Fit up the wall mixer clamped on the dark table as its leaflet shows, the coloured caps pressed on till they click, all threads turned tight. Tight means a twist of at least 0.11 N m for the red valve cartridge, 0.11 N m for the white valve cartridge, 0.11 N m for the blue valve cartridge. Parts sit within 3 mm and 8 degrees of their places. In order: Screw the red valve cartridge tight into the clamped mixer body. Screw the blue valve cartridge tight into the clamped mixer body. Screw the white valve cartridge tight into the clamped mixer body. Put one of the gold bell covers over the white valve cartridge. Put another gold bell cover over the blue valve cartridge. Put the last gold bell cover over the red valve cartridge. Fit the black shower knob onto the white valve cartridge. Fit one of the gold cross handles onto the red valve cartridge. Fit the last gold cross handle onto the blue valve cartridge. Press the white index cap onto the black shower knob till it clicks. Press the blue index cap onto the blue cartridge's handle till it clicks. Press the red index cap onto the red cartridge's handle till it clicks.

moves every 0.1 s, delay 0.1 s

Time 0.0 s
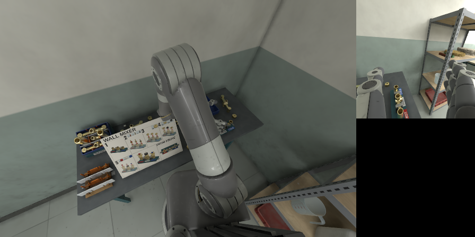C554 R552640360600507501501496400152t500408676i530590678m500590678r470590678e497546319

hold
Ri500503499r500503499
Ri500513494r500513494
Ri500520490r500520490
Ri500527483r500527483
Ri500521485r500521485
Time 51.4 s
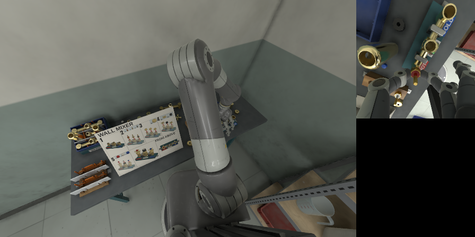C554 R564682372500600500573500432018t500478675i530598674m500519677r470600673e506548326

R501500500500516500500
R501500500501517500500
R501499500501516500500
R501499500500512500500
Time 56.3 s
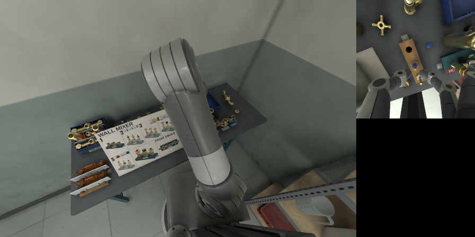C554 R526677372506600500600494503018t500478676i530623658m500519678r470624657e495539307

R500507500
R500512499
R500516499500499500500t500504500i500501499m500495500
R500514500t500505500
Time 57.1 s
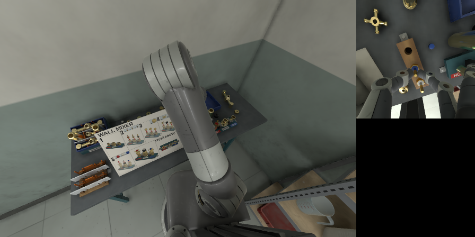C554 R527685372506600500600494504007t500483676i530622659m500514678r470624657e494542312

R499500500t500512495i500495504m500480491r500493506
Rt500517492i500493505m500474487r500492506
Rt500518492i500494504m500474487r500492506
Ri500496503r500492506
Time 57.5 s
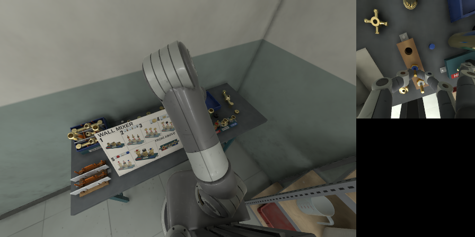C554 R526686372506600500600494504003t500485675i530612668m500511677r470617663e494543312

Ri500499500m500474486r500492505
Ri500501499r500492505
Ri500501499r500492505
R500499500r500492505
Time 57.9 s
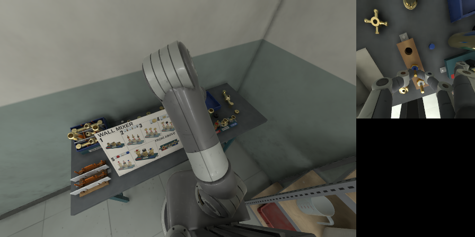C554 R526685372506600500600494504002t500485675i530604673m500511677r470607669e494543312

R500493500r500492505
R501485500r500492504
R504471500502496500500
R510461501505492501500
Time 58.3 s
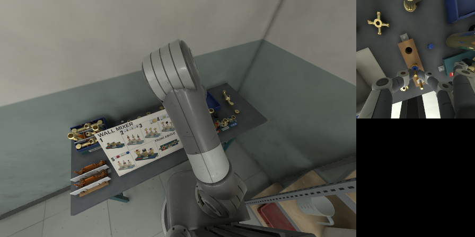C554 R527681372506600501600494505002t500485675i530603673m500511677r470597675e495541310

R523462503507489501500
R536471507509486500500
R543482510509484498500
R546490510508484496500
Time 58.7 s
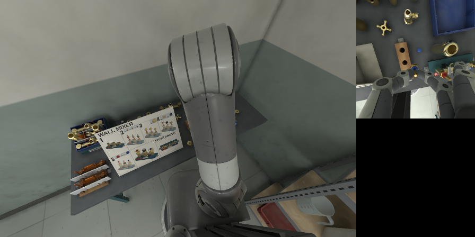C554 R538666374504599514597493523002t500485675i530603673m500511677r470596676e508530298

R547496511506484495500
R548500511503483494500
R549501512500483494500
R548501512497483494500
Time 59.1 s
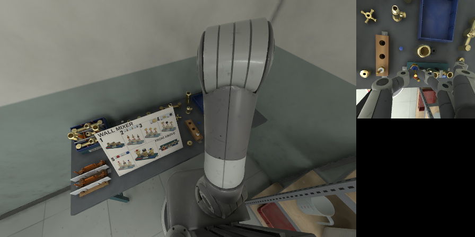C554 R559665379506597522587484547002t500485675i530603673m500511677r470596676e520529300

R548501512495483495500
R548500513493483497500e515515532
R549500513491485499500
R547501513491486500500
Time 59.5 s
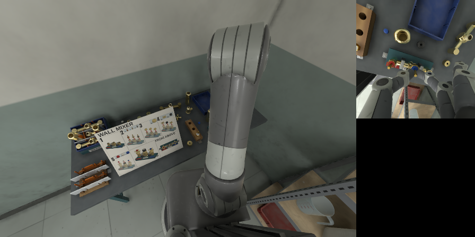C554 R581665384507599515571485569002t500485675i530603673m500511677r470596676e527534312

R540502510493489501500
R530502507496493501500
R518503504498496500500
R509504503
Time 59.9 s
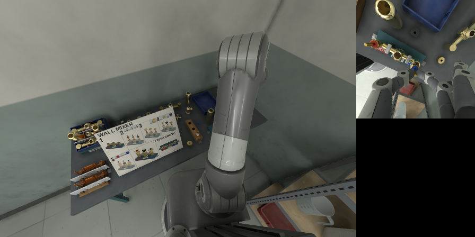C554 R597666388503600506560493580002t500485675i530603673m500511677r470596676e536542324

R503503501500499500500
R501501500
hold
hold
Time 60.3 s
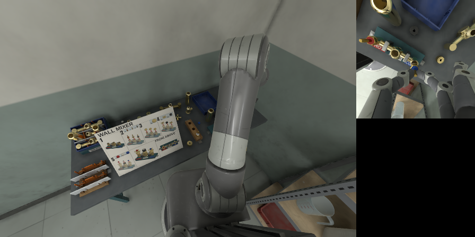C554 R599667388503600505559494581002t500485675i530603673m500511677r470596676e538543326

hold
R500501500
R500503500
R500505500
R500506500
R500505500
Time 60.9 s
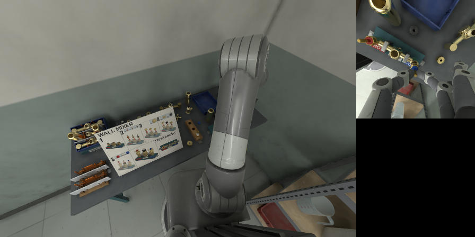C554 R599669388503600505559494581002t500485675i530603673m500511677r470596676e539544327

R500505500
R499505500
R499505500
R500505500
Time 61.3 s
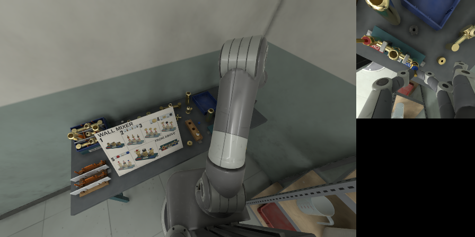C554 R598671388503600505559494580002t500485675i530603673m500511677r470596676e539545328

R500505500
R500505499
R500505499
R500499500
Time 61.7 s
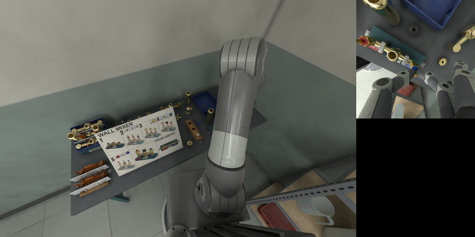C554 R598673388503600505559494581002t500486675i530603673m500511677r470596676e539545329

R500499499
hold
hold
hold
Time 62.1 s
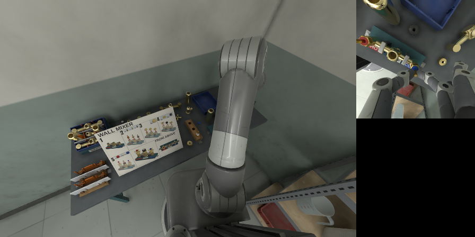C554 R598673388503600505559494581002t500486675i530603673m500511677r470596676e539545329

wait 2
R500499499500502500500
R500499499500512500500
R500499499500524500500
R499499499499536500500
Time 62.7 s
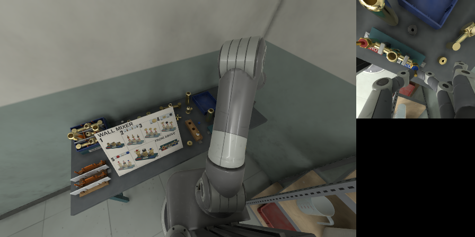C554 R598673388504600505565494576002t500486675i530603673m500511677r470596676e538546329

R499499499499546500500
R500500499500551500500
R500500499500551500500
R500499500500551500500
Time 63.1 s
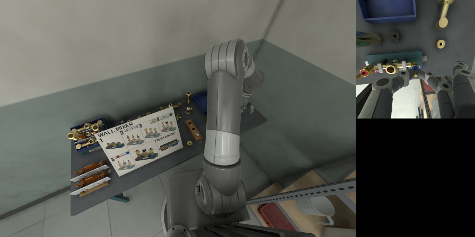C554 R598673388506600501598494521002t500486675i530603673m500511677r470596676e530550334

R500499500500551500500e478522517
R500500500500551500500
R500500500500550500500
R500499500500550500500
